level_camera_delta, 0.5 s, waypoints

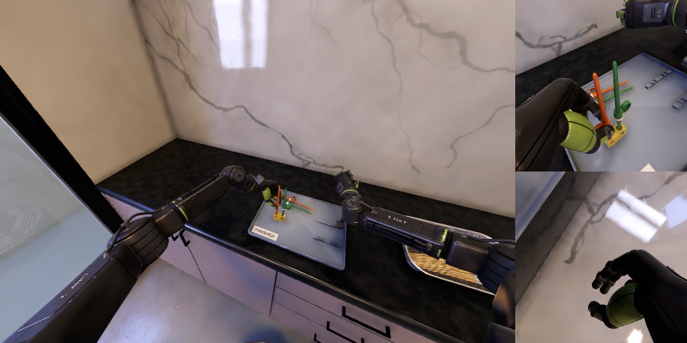R 390 471 535, 81 15 57, -58 0 82, 18, tips 15 31 124, 23 63 125, 7 63 125, -10 40 66, -21 39 59. L 74 517 449, 39 88 -28, -65 5 -76, 0, tips 18 -36 124, 16 -58 125, 7 -45 64, -10 -43 56, -22 -42 51. Base. Camera 606, 0 62 79, 100 0 0

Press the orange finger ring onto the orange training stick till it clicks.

R500500501500500500501t500500500i500500500m500500500r500500500l500500499 L498518497499501501499t502466482i507533482m500500500r500500500l500500500 B500500500
